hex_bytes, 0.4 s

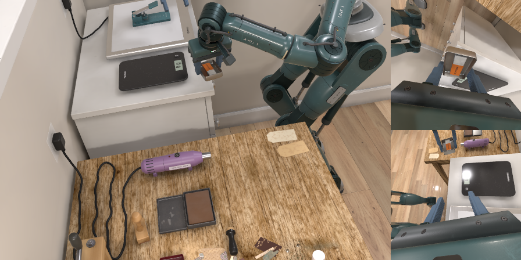R -139 605 1295, 21 75 -62, -94 -1 -34, 58. L -49 691 1048, -14 92 37, -94 -1 -34, 54. Camera 1628, -8 66 74, 99 12 0

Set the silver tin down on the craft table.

7F8800803800800800753D007B578E800800800997
